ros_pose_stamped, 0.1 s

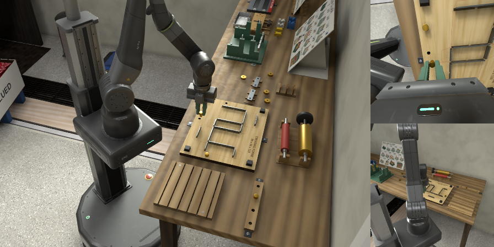R 248 268 57, 0 0 -100, 86 51 0, 14. Base. Camera 1048 -541 1039, -55 49 -68, 67 74 0
pose: {position: {x: 0.2482, y: 0.2681, z: 0.0571}, orientation: {x: 0.496, y: 0.868, z: 0.002, w: 0.002}}
gripper: {position: 0.0144}
base: {forward: 0.0000, left: 0.0000, turn_left: 0.000}

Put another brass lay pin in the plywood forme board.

pose: {position: {x: 0.2313, y: 0.2774, z: 0.0457}, orientation: {x: 0.497, y: 0.868, z: 0.001, w: -0.002}}
gripper: {position: 0.0004}
base: {forward: -0.0002, left: -0.0001, turn_left: 0.000}
